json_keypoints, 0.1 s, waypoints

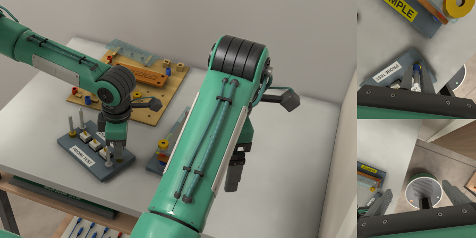R 578 11 301, 0 0 -100, 0 -100 0, 110. L 402 287 50, 0 0 -100, -14 -99 0, 16. Base. Camera 384 -530 917, 14 72 -68, 99 -15 5
{"right": {"points": [578.0, 10.8, 420.8, 577.8, 75.6, 300.6, 577.8, -54.4, 300.9]}, "left": {"points": [402.6, 287.0, 170.4, 399.5, 268.9, 50.5, 404.6, 304.6, 50.4]}, "base": [0.0, 0.0, 0.000]}

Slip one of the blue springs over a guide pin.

{"right": {"points": [578.0, 10.9, 420.8, 577.9, 75.7, 300.7, 577.9, -54.3, 300.9]}, "left": {"points": [403.1, 285.6, 169.7, 399.6, 264.6, 49.7, 405.7, 307.2, 49.8]}, "base": [-0.1, 0.0, 0.000]}
